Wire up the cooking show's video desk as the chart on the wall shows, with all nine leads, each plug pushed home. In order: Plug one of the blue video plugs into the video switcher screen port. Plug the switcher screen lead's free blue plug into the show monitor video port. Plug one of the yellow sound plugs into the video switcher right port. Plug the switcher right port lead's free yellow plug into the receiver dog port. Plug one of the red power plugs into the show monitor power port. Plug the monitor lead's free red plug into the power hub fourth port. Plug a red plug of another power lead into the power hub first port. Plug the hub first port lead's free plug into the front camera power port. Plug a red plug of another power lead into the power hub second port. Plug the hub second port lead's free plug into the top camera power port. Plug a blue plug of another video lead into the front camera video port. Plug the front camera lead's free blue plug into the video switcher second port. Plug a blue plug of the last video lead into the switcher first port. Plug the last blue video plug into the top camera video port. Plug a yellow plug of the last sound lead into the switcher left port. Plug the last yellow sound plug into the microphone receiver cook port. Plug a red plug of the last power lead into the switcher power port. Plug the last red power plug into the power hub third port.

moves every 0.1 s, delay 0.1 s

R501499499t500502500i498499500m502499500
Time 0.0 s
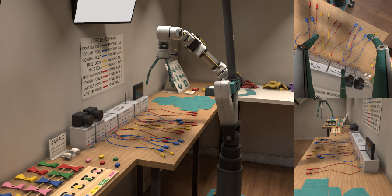C513 R524594779500600500452500412175t500404700i583548700m417548700e575540853

Rt500507500i493496501m507496501
Rt500525505i476486506m524486506
Rt500527505i473485506m527485506
Rt500525503i473485504m527485504
Rt500516500i473485502m527485502
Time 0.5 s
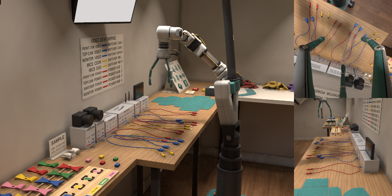C513 R524594779500600500452500412130t500428704i561535705m439535705e575540853

Rt500513498i474485499m526485499
Rt500512498i480488498m520488498
Rt500512497i487492496m513492496
Rt500511497i491494496m509494496
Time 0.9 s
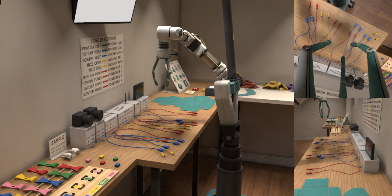C513 R524594779500600500452500412066t500449703i529517705m471517705e575540853

Ri492495496m508495496
Ri495497497m505497497
hold
hold
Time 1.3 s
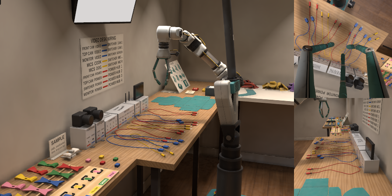C513 R524594779500600500452500412041t500459700i517510700m483510700e575540853

hold
hold
hold
R501499498
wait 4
B495502503
B484505510
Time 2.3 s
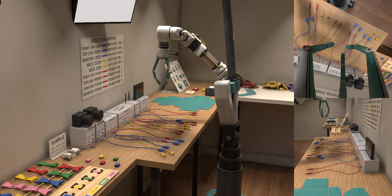C513 R524594779500600500452500412041t500459700i517510699m483510699e575540853

B469510519
B456514526
B449516530
B450516530
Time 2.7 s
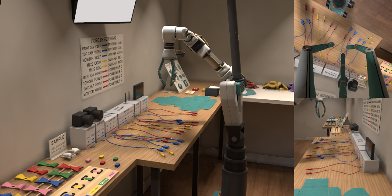C513 R534594766500600499457499410041t500459700i517510699m483510699e581540841

B457513527
B469509519
B485504509
R501498505
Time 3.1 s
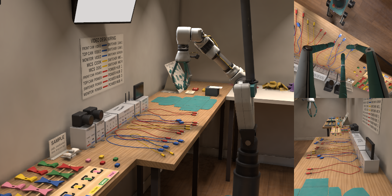C513 R550594742500600500464500407041t500459700i517510699m483510699e591540823

hold
hold
hold
hold
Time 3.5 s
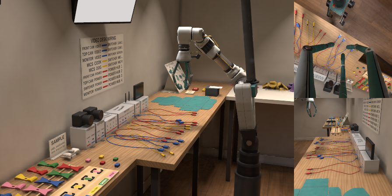C513 R550594743500600500464500407041t500459700i517510699m483510699e591540823

hold
hold
hold
hold
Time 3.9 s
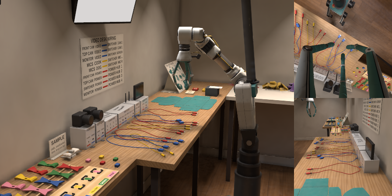C513 R550594743500600500464500407041t500459700i517510699m483510699e591540823

hold
R501498499e495505501
R502492498e485513502
R503483498e478517501
R503473498e476516498
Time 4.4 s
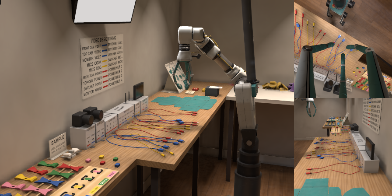C513 R550593743500600500464500407041t500459700i517510699m483510699e590541823

R503466499500500501500e480511494
R502468499e486505492
R500473500e490500493
R499476500e493497492
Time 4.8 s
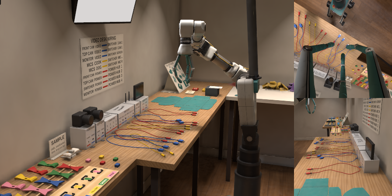C513 R551583742499600500464499407041t500459700i517510699m483510699e584545822

R500478500e494496493
R501479499e495495493
R500482500e496492496
R499488500500500499500e497491499
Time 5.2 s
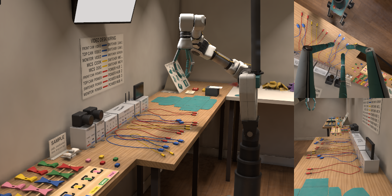C513 R551576742499600500464499407041t500459700i517510699m483510699e582543820

hold
hold
hold
hold
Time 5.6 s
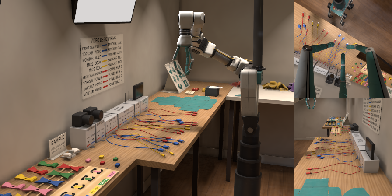C513 R550573743500600500464500407041t500459700i517510699m483510699e581541819

hold
R502505507500502500500e502497512
R502512517500505500500e504493526
R502525536501510500500e511486550
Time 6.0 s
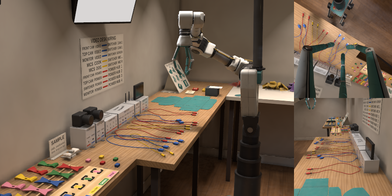C513 R550574743500600500464500407041t500459700i517510699m483510699e581541820

R503536552500514501500e521475566
R504545563500517500500e525479575
R504549568500518500500e522493575
R504550568500518499500e517509571
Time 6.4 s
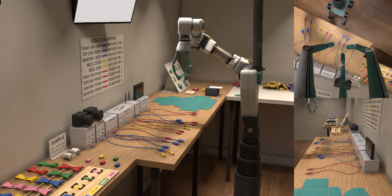C513 R550584757499600500452500412041t500459700i517510699m483510699e586535838

R503551566500518499500
R503552565500518500500
R503552564500518500500
R503552564501518500500
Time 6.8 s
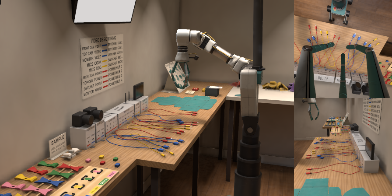C513 R551601779500600500435500424041t500459700i517510699m483510699e592539861

R503553564501518500500
R503553563501517500500
R503553563501517500500
R503554562500517500500
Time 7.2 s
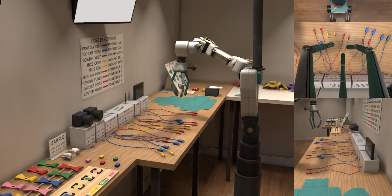C513 R552618801500600500421500439041t500459700i517510699m483510699e598548879

R503554562501517500500
R503555562501517500500
R503554561501517500500
R503551557500516500500
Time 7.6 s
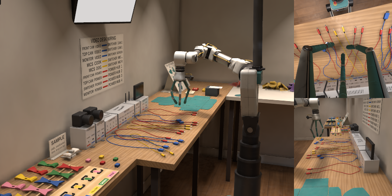C513 R552636821500600500411500455041t500459700i517510699m483510699e607560894

R503546551500515500500
R503536540501511500500
R502526529501508500500
R501515516501505500500
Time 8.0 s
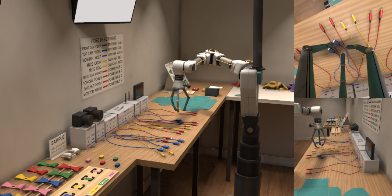C513 R553652839500600500404500471041t500459700i517510699m483510699e617570904

hold
hold
hold
hold
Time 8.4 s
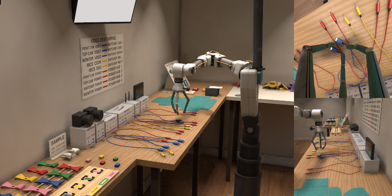C513 R553656844501600500403501475041t500459700i517510699m483510699e619572905

hold
hold
R500498498
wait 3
R500504498
R501511498
R502521498e500508501
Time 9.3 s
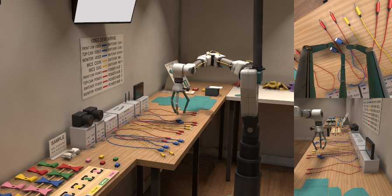C513 R553656843501600500403501475041t500459700i517510699m483510699e619572905

R502527498500501500500
R503527497
R502521497
R501513498
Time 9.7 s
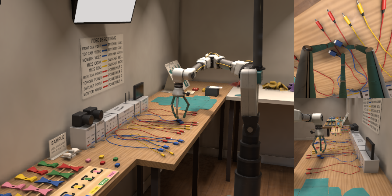C513 R553665843501600500403501476041t500459700i517510699m483510699e618575905

hold
R501501499
hold
hold
hold
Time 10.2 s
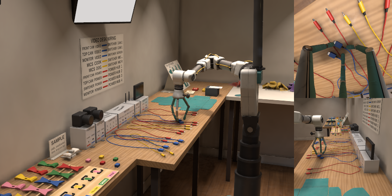C513 R553667843501600500403501476041t500459700i517510699m483510699e618577905

R500503498
R500508497500501500500
R500511497
R501510498
R501507499
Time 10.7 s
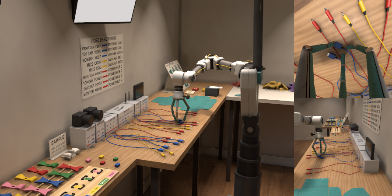C513 R553669842501600500403501476041t500459700i517510699m483510699e617578905

R502504499
R502503499
R502503499t500501499
Rt500502499
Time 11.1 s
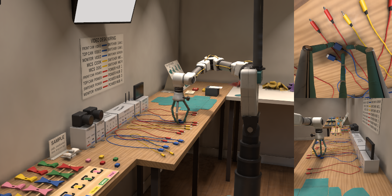C513 R554671842501600500403501477041t500459700i517510699m483510699e617580905

R501501499
Rt500503500
Rt500503501
Rt500503502
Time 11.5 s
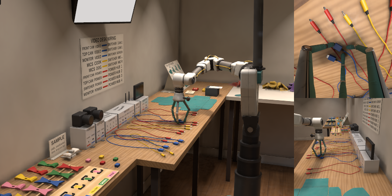C513 R554672843501600500403501477041t500460699i517510699m483510699e617580905

hold
hold
Rt500503500i498499500m502499500
Rt500503498i496498501m504498501
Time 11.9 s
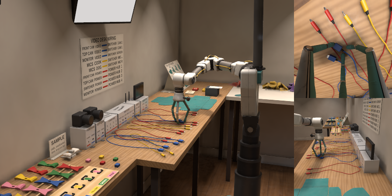C513 R554672843501600500403501477040t500460701i517510699m483510699e617580905

Rt500501498
Rt500500498i495497501m505497501
Rt500499499i494497500m506497500
Rt500499500i493496499m507496499
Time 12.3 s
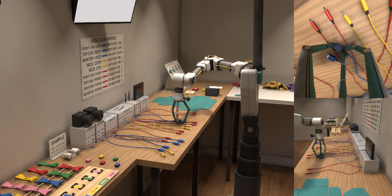C513 R554672843501600500403501477034t500460699i513507700m487507700e617580905

Rt500500502i495497499m505497499
Rt500503502
Rt500503502
Rt500504501
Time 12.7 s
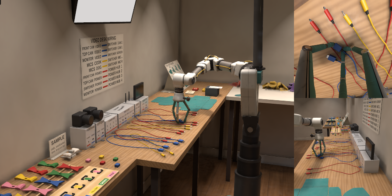C513 R554672843501600500403501477024t500459700i506504700m494504700e617580905

hold
Rt500503499
Rt500500498
Rt500497498
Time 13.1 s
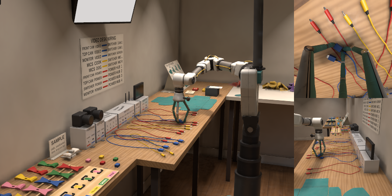C513 R554672843501600500403501477022t500461701i506503700m494503700e617580905

Rt500496498
hold
Rt500500501
Rt500502502
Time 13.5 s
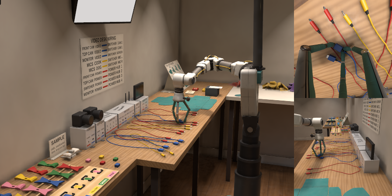C513 R554672843501600500403501477025t500458698i506503700m494503700e617580905

Rt500502501
Rt500503500
R499499499502500493500t500503500
R496499499504501482500t500504500
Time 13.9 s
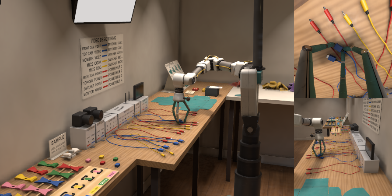C513 R554672843501600500403501477024t500459699i506503700m494503700e617580905

R494499498507501470500
R493499496509502462500t500501500i499500500m501499500
R495500495510501459500t500499500
R497501495509501459500t500497500i498499499m502499499e436509429
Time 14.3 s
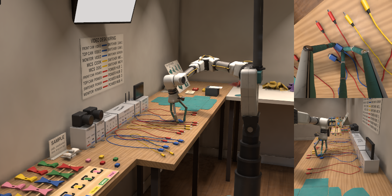C513 R554672843527596506406528479022t500462700i506504700m494504700e603579895

R498501496507500468500t500496500m502498499e452504439
R499498497505500481500t500498500i500499500m501499499
R500497499t500501500i501500500
R501498500501500498500m500501500
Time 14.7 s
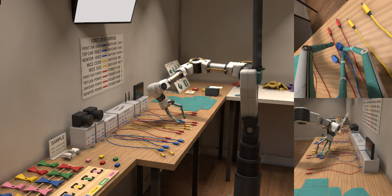C513 R555672842561578513424563483023t500458700i505503699m495502699e586581875

R501499500
hold
hold
Rt500508500
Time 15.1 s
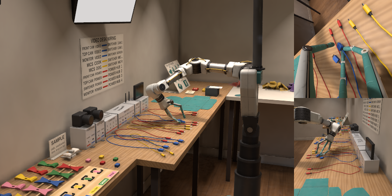C513 R556671843563577514425564483023t500460700i506503699m495503699e585581874

Rt500505501
Rt500505501
Rt500505501
Rt500507500
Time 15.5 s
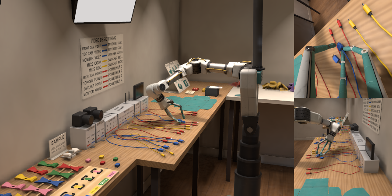C513 R556671843563577514425564483019t500466701i506503699m495503699e585581874

Rt500507500
Rt500507500
Rt500507500
Rt500507499
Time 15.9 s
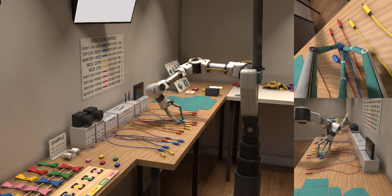C513 R556671843563577514425564483012t500476701i506503699m495503699e585581874

Rt500508499
Rt500507499
Rt500507499i499499500m499500500
Rt500507499i498498500m499498500
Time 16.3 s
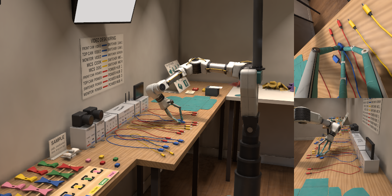C513 R556671843563577514425564483008t500484700i506504700m494504700e585581874

Rt500507499i497497500m500497500
Ri496496499m501495500
R500494499500499501500i496494498m503494499e499495499
R500484499500498501500i496492497m505493498e499483497
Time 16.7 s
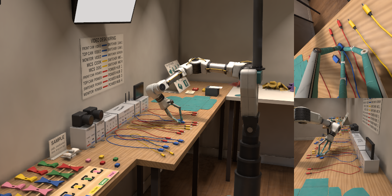C513 R555671843563577514425564483007t500486700i505505700m492504701e585581874

R496469500499488504500e501469497
R490455501497472508500e506458500
R482452502495456511500e507450496
R476458505494446510500e508452495
